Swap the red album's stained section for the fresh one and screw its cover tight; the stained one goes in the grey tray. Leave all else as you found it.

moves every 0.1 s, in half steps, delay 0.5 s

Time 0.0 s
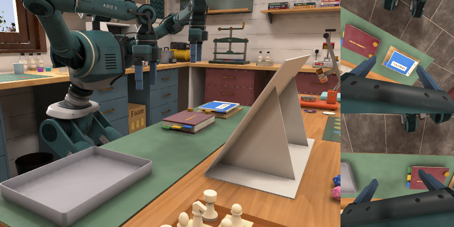C514 R482533478500600500529500596110e409468465 L527518554500600500528500596110e505475625

hold
B502498497
B506492491
B512485482
B518478474
B523473468
B525469464
B526467461
B526467462
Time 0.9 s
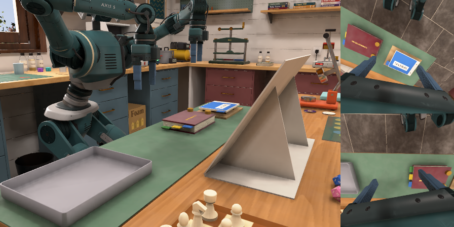C514 R481533475500600500531500595110e408468463 L527517549500600500530500595110e506475622

B524470465
B521474469
B516480475
B511487484
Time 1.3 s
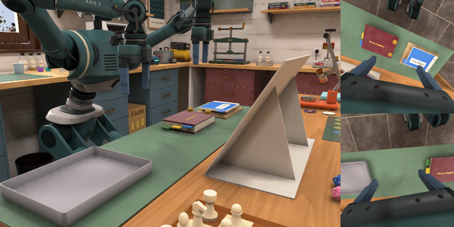C514 R475533453500600500540500591110e402468450 L529518522499600500540500592110e514475599

B505494493
hold
hold
hold
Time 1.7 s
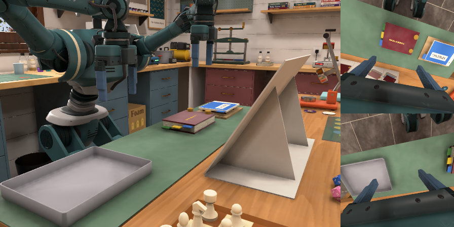C514 R466533431500600500550500587110e393468436 L527518495500600500549500587110e521475571

hold
L499510509500544500460
L497518519500588500460
L496524524500604500460e521520523
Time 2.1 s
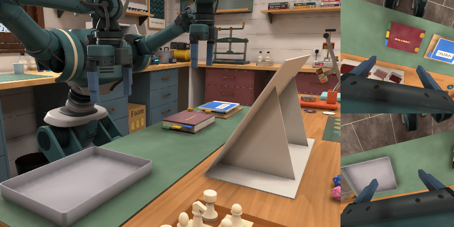C514 R464533427500600500551500586110e390468432 L526518490500600500551500586110e522475564

L494528527500604500460e520520527
L494536534501604498460e524526532
L494542539501604498463e526530538
L495544542500604500500e525532542
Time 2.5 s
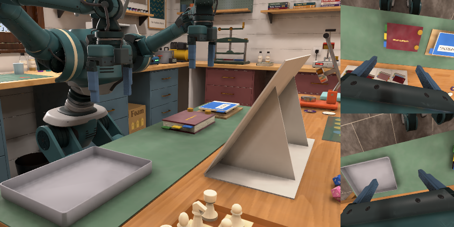C514 R464533427500600500551500586110e390468432 L526519491500600500569500572101e523476565

L492544545502604501500e523534541
L491546547502604501500e521536542
L492546545500604500500e518536542
L493544543500604500500e514534540
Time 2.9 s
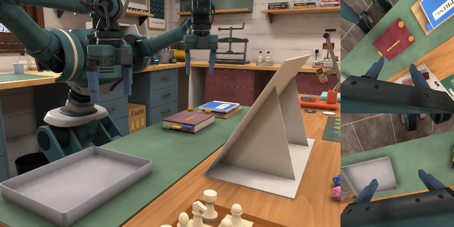C514 R464533427500600500551500586110e390468432 L525526498500600500600500501065e528481571

L493542541502604501500e512532536
L494540539503604499500e511534535
L495538537500604500500e507530533
L496534533500604500500e505526532
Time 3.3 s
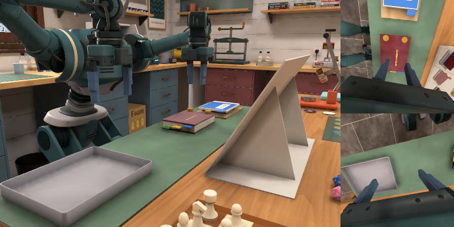C514 R464533427500600500551500586110e390468432 L523536508500600500571500429042e534489581

L496528528500604500500e503520525
L495524523502604501500
L497520519500598500500
L497516515500560500500
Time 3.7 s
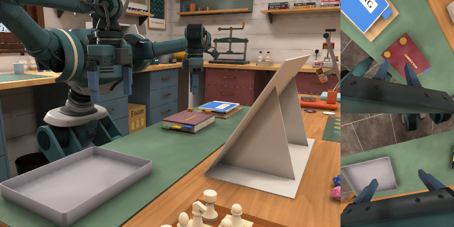C514 R464533427500600500551500586110e390468432 L522545517500600500499500400042e536496589

L499514513500520500500
L497508508
L498502503500500500500
L500500500
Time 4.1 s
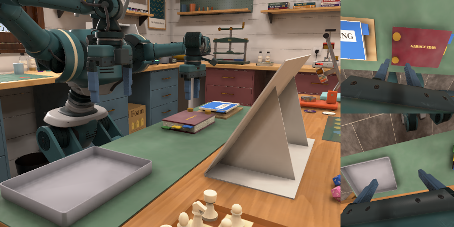C514 R464533427500600500551500586110e390468432 L521551522500600500428500430042e537502596

hold
hold
hold
hold
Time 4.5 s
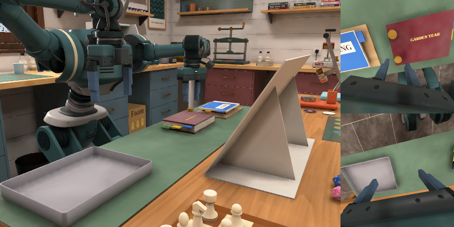C514 R464533427500600500551500586110e390468432 L521554525500600500417500444042e538504598

L498512499500522500500
L498526496500542500500
L498534496500550500500
L498534499501550498500e500510496
L497528501501550498500
L500520500500546500474
L500512500500528500500
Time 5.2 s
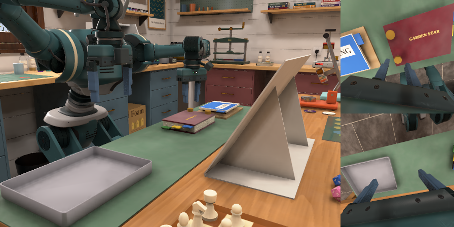C514 R464533427500600500551500586110e390468432 L521556524500600500409500458042e538506598

L500504500500510500500
L500500500
hold
hold
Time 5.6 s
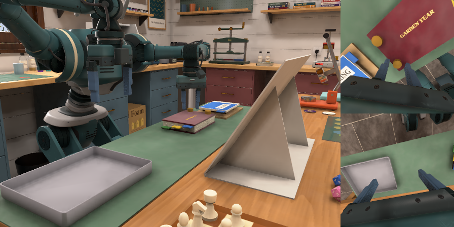C514 R464533427500600500551500586110e390468432 L520562524500600500400500490042e538508598

L500500500500500500492
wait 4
L500500500500450500500
L500500500500402500500
L500502500500386500500e500496500
L500502500500386500500
L500500500498384499500
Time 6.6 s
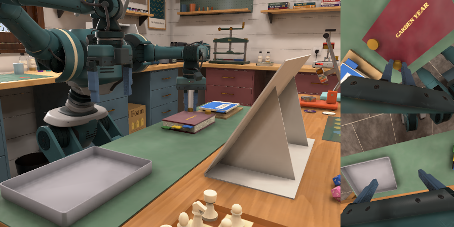C514 R464533427500600500551500586110e390468432 L520563524500600500400500499023e538509598

L500500500498384499500e500500500
L498500499500384500500
Re499498502 L498500499499384502500e500494500
L498500499497384501500
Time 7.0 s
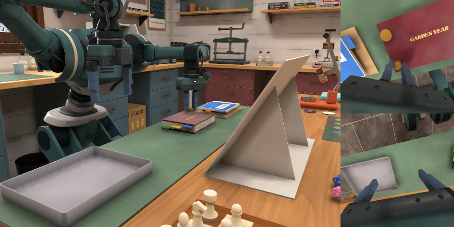C514 R464533427500600500551500586110e390468432 L520563524500600501424500435023e538508598

L499498497498384499500
L499498497498386499500e500498500
L501498498498384499500
L501498498498384499500
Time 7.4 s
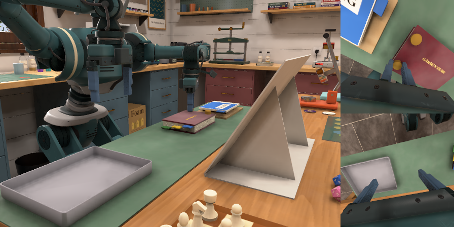C514 R464533427500600500551500586110e390467432 L520563524500600501491501400023e538508598

L501498498498384499500e500496500
L501498498498384499500
L501498498498384499500e500494500
Re498506499 L500498500498386499500
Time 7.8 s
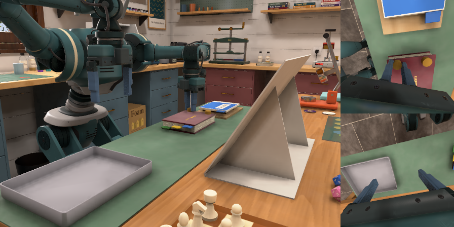C514 R464533427500600500551500586110e390467432 L520563524500600500578500437023e538508598

L500498500498386499500e499492502
L500498500500384500500
L500498500499384502500
L500498500499384502500
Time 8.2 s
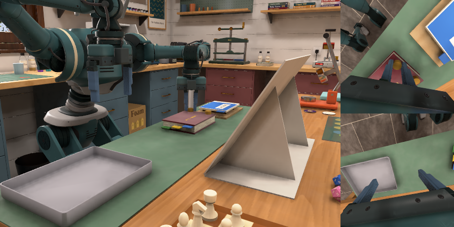C514 R464533427500600500551500586110e390467432 L520563524500600500600500510023e538507598

L500498500500384500500e501492503
L499498502500384500500
L499498502498384499500
L500498500498384499500
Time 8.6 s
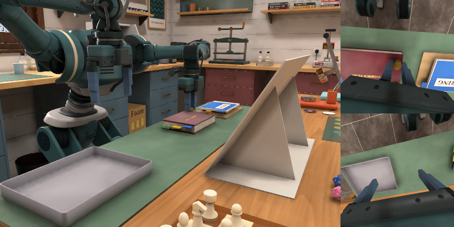C514 R464533427500600500551500586110e390468432 L520563524500600500556500583023e538506598

L500498500500400500510e500494500
L500498500500484500506
L500498500500570500500
L500502500500610500500
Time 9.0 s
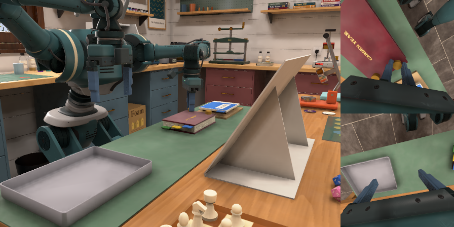C514 R464533427500600500551500586110e390468432 L520563524500600500461500592023e538506598

L500502500500618500500e500502500
L500500500500618500500
L500500500500616500500
L500500500500616500500
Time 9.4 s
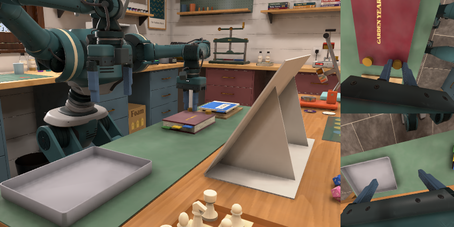C514 R464533427500600500551500586110e390468432 L520562524500600500431500572029e538506598

L500500500501618498500e500498500
L500500500501618498500
L500500500502616501500
L502500501502616501500
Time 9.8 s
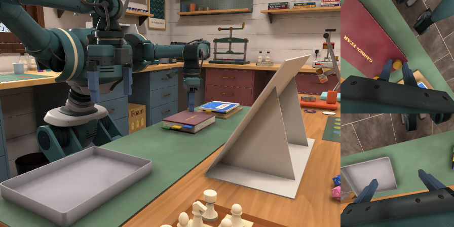C514 R464533427500600500551500586110e390467432 L520563524500600500501500600029e538506598

L500500500500618500500e499498497
L500500500500618500500
L499500502500618500500
L500500500500618500500
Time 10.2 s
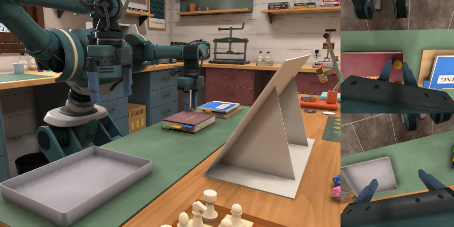C514 R464533427500600500551500586110e390468432 L520563524500600500578500562029e538507598

L500500500501616498500e500496500
L500500500501616498500
L500500500500618500500
L500500500500618500500
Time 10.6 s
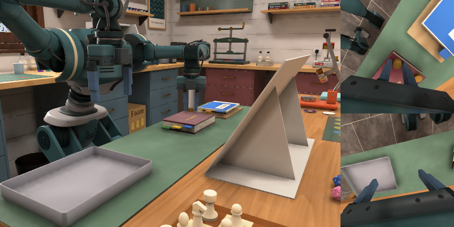C514 R464533427500600500551500586110e390467432 L520563524500600500598500478029e538507598

L500500500500616500500e500498500
L500500500500616500500
L500500500500618500500
L500502500500618500500
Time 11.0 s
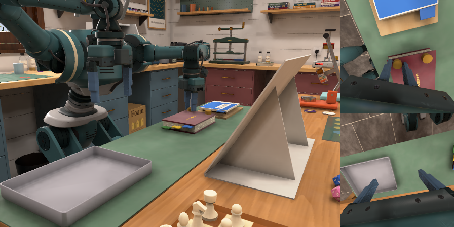C514 R464533427500600500551500586110e390468432 L520563524500600500544500410029e538508598

L500500500500616500500e499498497
L500500500501616498500
L500500500501600498490
L500500500500518500500
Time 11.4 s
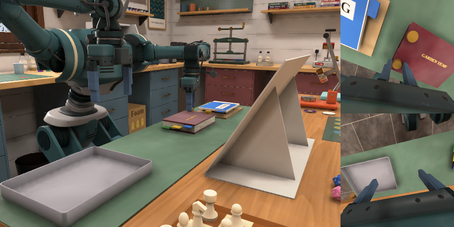C514 R464533427500600500551500586110e390468432 L520563524500600500458500409029e538508598

Re499500502 L500498500499430502500e500496500
L500500500499390502500
L500500500500384500500
L500500500500382500500e500498500
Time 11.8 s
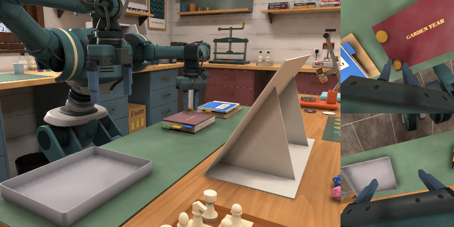C514 R464533427500600500551500586110e390467432 L520563524500600500403500476029e538508598

L500500500500382500500
L498498499500384500500
L498498499498384499500e500496500
L498498499498382499500
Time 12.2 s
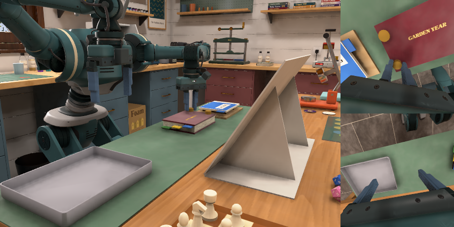C514 R464533427500600500551500586110e390467432 L520563524500600500414500449023e538508598

L500498500500382500500e500496500
L501498498499384502500
L501498498498384499500e500496500
L500498500498382499500
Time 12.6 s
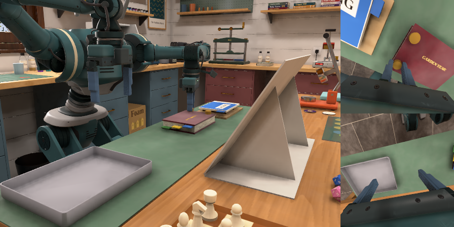C514 R464533427500600500551500586110e390467432 L520563524500600500485500401023e538509598

L500498500500382500500e499492497
L500498500499382502500
L501500498500382500500
L500498500500384500500e499496497
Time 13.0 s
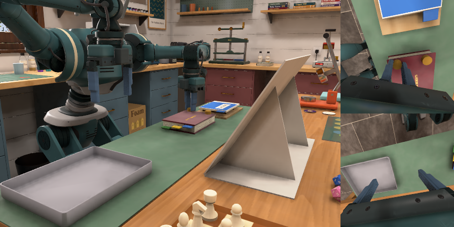C514 R464533427500600500551500586110e390467432 L520563524500600500567500426023e538508598

L500498500498384499500
L500498500498382499500
L500498500500382500500e499494497
L500498500500384500500
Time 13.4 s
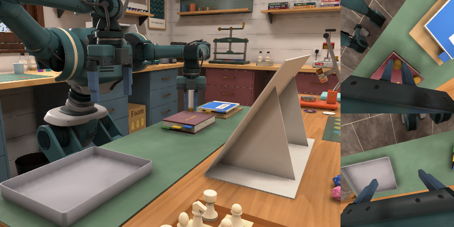C514 R464533427500600500551500586110e390467432 L520563524500600500600500507023e538507598

L500498500500384500500
L500498500498382499500e500496500
L500498500498382499500
L500498500497384501500e499492502
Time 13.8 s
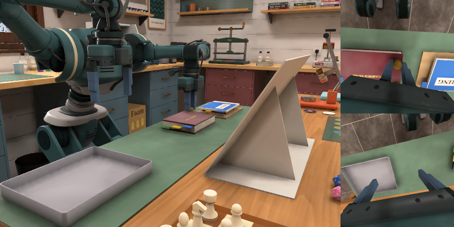C514 R464533427500600500551500586110e390467432 L520563524500600500557500582023e538507598

L500498500499392502500
L502498501500432500500
hold
L499500502500496500500
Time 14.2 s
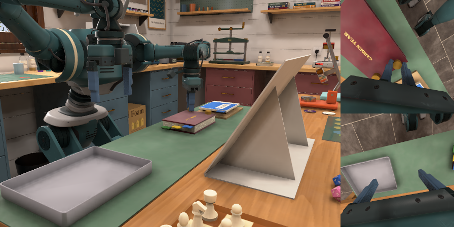C514 R464533427500600500551500586110e390467432 L520562524500600500462500592023e538506597

hold
hold
L500500500500550500510
L500500500501600498506
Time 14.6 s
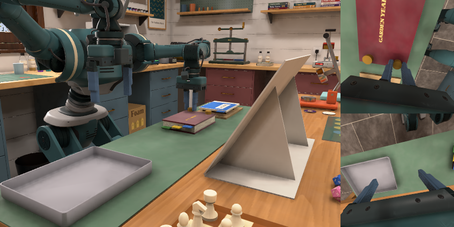C514 R464533427500600500551500586110e390467432 L520562524500600500415500553023e538505598

L500498500501616498500e500496500
L500500500500618500500
L500500500500616500500
L500500500502616501500
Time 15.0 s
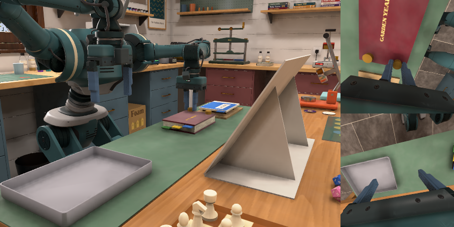C514 R464533427500600500551500586110e390467432 L520562524500600500414500551023e538505598

L500500500502618501500e500498500
L500500500500618500500
L500500500500616500500
L500500500500616500500
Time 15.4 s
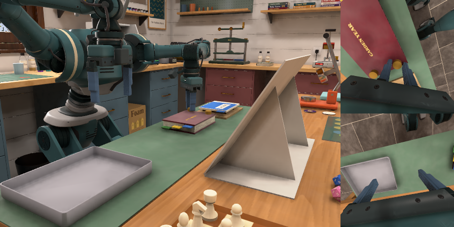C514 R464533427500600500551500586110e390468432 L520562524500600500490500599029e538506598

L500500500501616498500e500498500
L500500500501616498500
L500500500500618500500
L500500500502618501500
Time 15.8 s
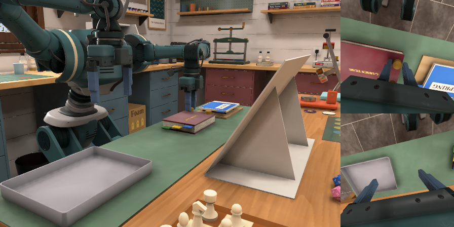C514 R464533427500600500551500586110e390468432 L520562524500600500571500570029e538507598

L500500500501616498500e500496500
L500500500500616500500
L500500500500618500500
L500500500500618500500
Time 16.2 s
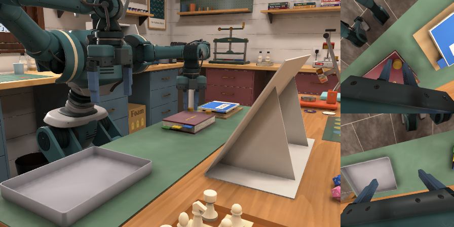C514 R464533427500600500551500586110e390468432 L520562524500600500600500500029e538507598

L500500500500616500500e500496500
L500500500500616500500
L500500500500616500500
L500500500500618500500
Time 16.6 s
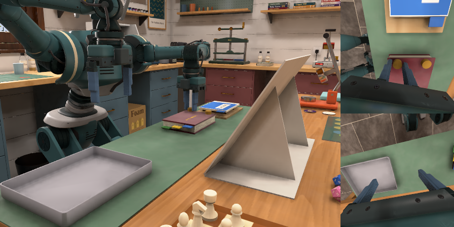C514 R464533427500600500551500586110e390469432 L520562524500600500563500422029e538507598

L500500500501618498500e501502498
Re499498497 L500500500501616498500
L500500500500616500500e500500500
L500502500502600501490
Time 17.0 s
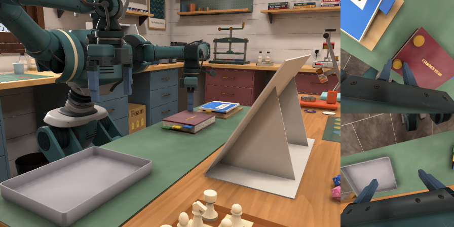C514 R464533427500600500551500586110e390468432 L520562524500600500479500402029e538508598

L500498500500518500500
Re499500502 L500500500500430500500e499496502
L500500500500390500500
L500500500500384500500
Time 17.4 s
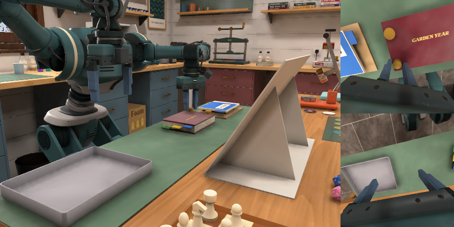C514 R464533427500600500551500586110e390467432 L520562524500600500411500455029e538509598

Re499500502 L498500499498384499500e499496502
L498500499498382499500
L498500499499384502500
L500500500499384502500e500498500
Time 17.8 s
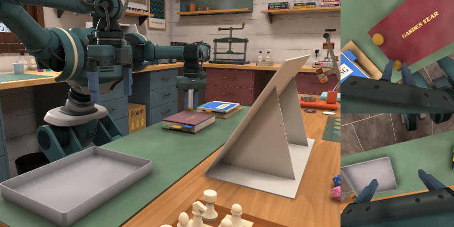C514 R464533427500600500551500586110e390467432 L520562524500600500405500469023e538508598

Re499504497 L500500500498382499500
L500500500498382499500e500494504
L500500500499384502500
L500500500499384502500
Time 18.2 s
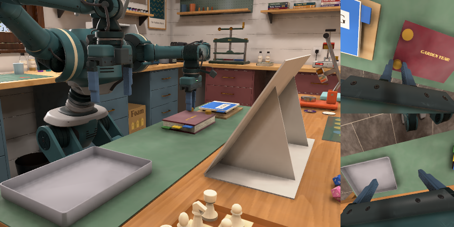C514 R464533427500600500551500586110e390467432 L520562524501600500464500407023e538508598

L500500500500382500500
L500500500500382500500e500492500
L500500500500382500500
L500500500500384500500
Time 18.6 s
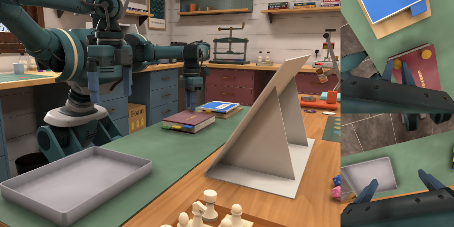C514 R464533427500600500551500586110e390468432 L520562524500600500550500413023e538507598

L500500500500384500500
L500500500500384500500e499494497
L500500500498382499500
L500500500498382499500
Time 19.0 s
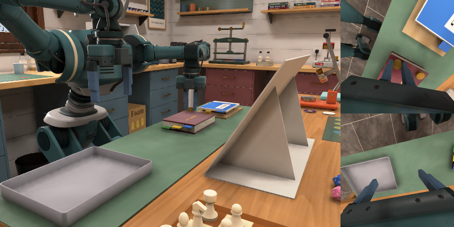C514 R464533427500600500551500586110e390468432 L520562524500600500599500484023e538507598

L500500500500382500500
L500500500499384502500e499492502
L500500500500384500500
L500500500500382500500
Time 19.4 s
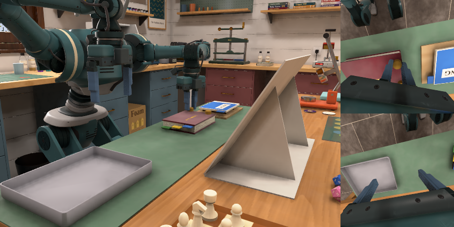C514 R464533427500600500551500586110e390468432 L520562524500600500574500567023e538506598

L500500500498382499500
L500500500498400499510
L500500500500482500506e500494500
L500500500500570500500
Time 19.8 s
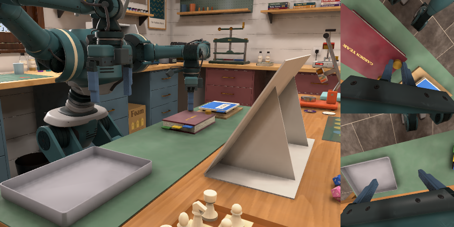C514 R464533427500600500551500586110e390469432 L520562524500600500484500599023e538505598

L500500500500610500500
L500500500500616500500
L501498498500618500500e500500500
L500500500500618500500
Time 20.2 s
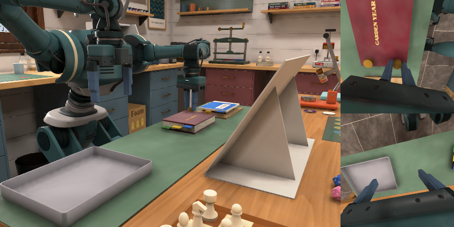C514 R464533427500600500551500586110e390468432 L520562524500600500422500562024e538505598

L500500500500618500500
L500502500501616498500
L500500500501616498500e500496500
L500500500502618501500
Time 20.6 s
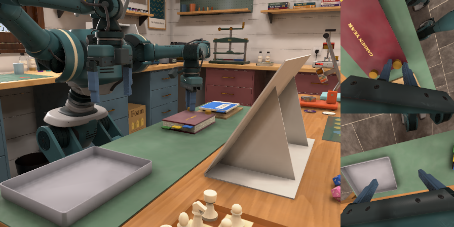C514 R464533427500600500551500586110e390468432 L520562524500600500478500598029e538506598

L500500500502618501500
L500500500500616500500
L500500500500616500500e500500500
L500500500500618500500
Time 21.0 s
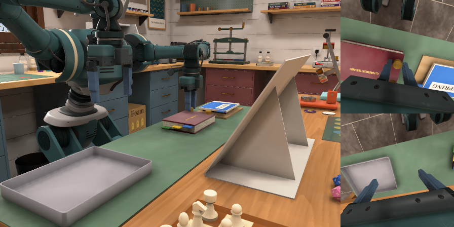C514 R464533427500600500551500586110e390468432 L520562524500600500563500578029e538507598

L500500500500616500500
L500500500501616498500
L500500500501618498500e501498503
L500500500500618500500
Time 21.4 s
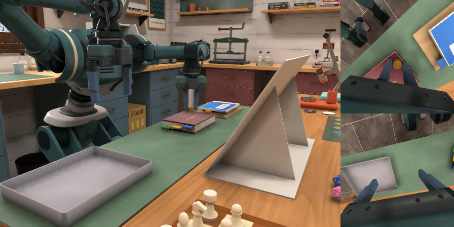C514 R464533427500600500551500586110e390468432 L520562524500600500599500489029e538507598

L500500500500616500500
L500500500500616500500e500498500
L500500500500618500500
L500500500500616500500
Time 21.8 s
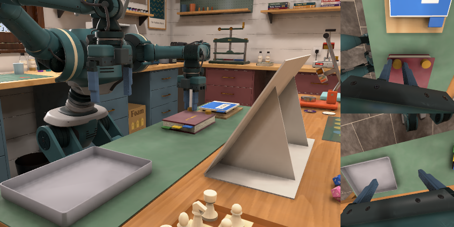C514 R464533427500600500551500586110e390468432 L520562524500600500563500422029e538508598

L500502500501616498500
L500500500501618498500
L500498500500618500500e500498500
L500500500500608500500
